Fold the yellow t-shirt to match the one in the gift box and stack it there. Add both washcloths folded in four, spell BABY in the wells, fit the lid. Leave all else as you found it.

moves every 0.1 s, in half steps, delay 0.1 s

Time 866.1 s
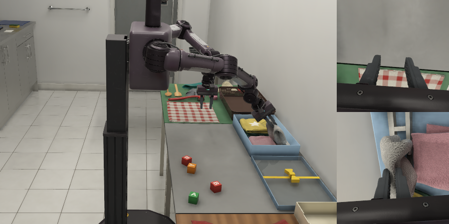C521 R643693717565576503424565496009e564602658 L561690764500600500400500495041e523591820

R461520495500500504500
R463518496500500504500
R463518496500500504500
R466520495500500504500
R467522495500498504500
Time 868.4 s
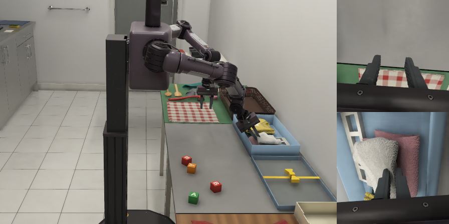C521 R625709715559581503419559496009e563609654 L561690764500600500400500495041e523591820

R490496498498500525500
R487498499497500523500
R492502499500500511500
R494506498501500498500
hold
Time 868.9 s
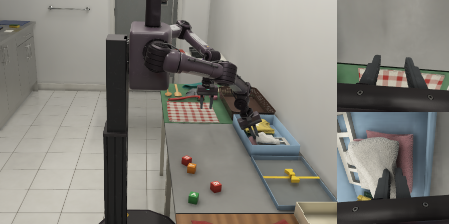C521 R623709715545589502411545495008e563608655 L561690765500600500400500495041e523591820

R496500498
hold
hold
R499500497500500500514
R497500497501500498516
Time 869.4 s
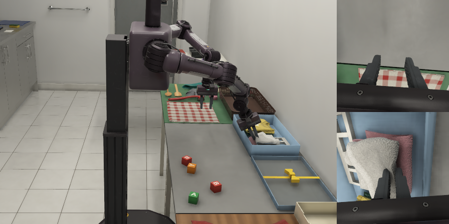C521 R623710715547588502412547495008e563609655 L561690765500600500400500495041e523591820

R494494498
R491486496500500500518
R488480497
R490480498499500502507
R490476498
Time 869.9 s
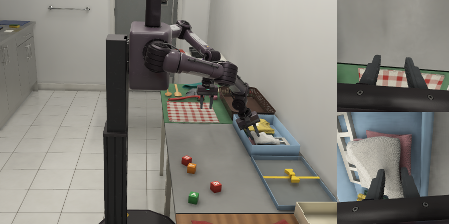C521 R622708715547588503412547495026e564608654 L561690764500600500400500495041e523591820

R488474497e504482495
R486472497e504480495
R486470497e504480495
R486462497
R487454495500500500503
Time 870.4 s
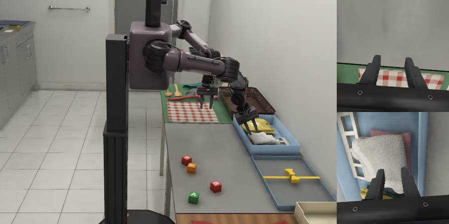C521 R619701715547588503412547495027e565602651 L561690765500600500400500495041e523591820

R486450497
R486450498
R486452497
R488454497
R492470499
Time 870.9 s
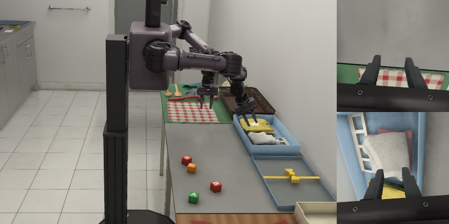C521 R616687715547588503412547495030e566594646 L561690764500600500400500495041e523591820

hold
hold
hold
hold
R497498497
R483494478501502503500
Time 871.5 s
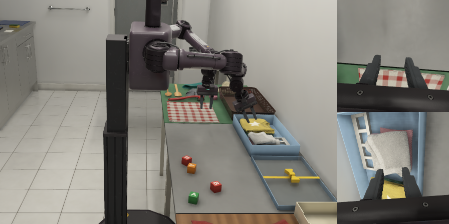C521 R615685715547588502412547495030e566594646 L561690765500600500400500495041e523591820

R461486447501502509500
R446480426499502513500e499478433
R441478417501502513500e495476422
R438478419501502513500
R440478419500502515500
